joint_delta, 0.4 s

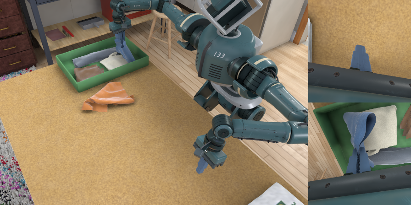R joints 85 98 -70 108 -84 106 -83, 307 -503 146, -5 0 -100, 100 7 -5, 3. L joints 121 80 -115 116 -91 80 36, 428 372 119, 27 -1 -96, 0 -100 1, 0. Torso joints 278. Base. Camera 871 787 999, -37 -62 -69, -86 51 1

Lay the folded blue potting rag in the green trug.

R475428488439477526508499 L500500500500500500500504 B500500500
